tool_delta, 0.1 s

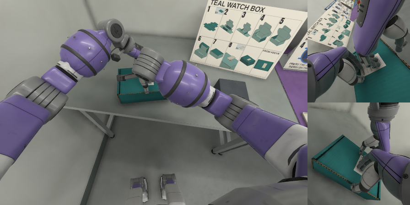R -33 444 340, 4 100 -7, -11 7 99, 50, tips 15 14 124, 21 79 125, 4 78 126, -12 80 121. L -45 443 431, -5 100 8, -98 -3 -20, 18, tips 15 -30 124, 24 -63 125, 7 -63 126, -10 -40 66. Base. Head -6 60. Camera 1389, 0 87 50, 100 0 0

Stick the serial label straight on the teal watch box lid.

R500500505502504500503t500501500i500500500m500507501r500500500 L500501506499500500502t501500500i501495501m500500500r500500500 B500500500
